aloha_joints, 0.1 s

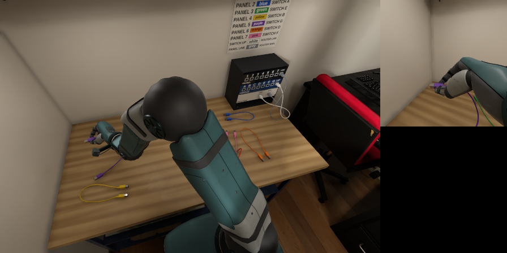R joints -38 29 121 -44 45, 530 415 1000, 24 73 -64, 93 1 36, 1, tips 16 35 125, 16 57 126, 7 45 64. Torso joints 613. Base. Head -15 49. Camera 16 153 1562, 64 -17 -75, -26 -97 0
[-0.668, 0.515, 2.114, -0.761, 0.792, 0.01, 0.016, 0.035, 0.125, 0.016, 0.057, 0.126, 0.007, 0.045, 0.064, 0.613, 0.000, 0.000, 0.000, -0.259, 0.850]

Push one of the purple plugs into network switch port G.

[-0.639, 0.379, 2.180, -0.801, 0.663, 0.00, 0.017, 0.050, 0.120, 0.018, 0.043, 0.121, 0.007, 0.045, 0.064, 0.613, 0.000, 0.000, 0.000, -0.258, 0.850]
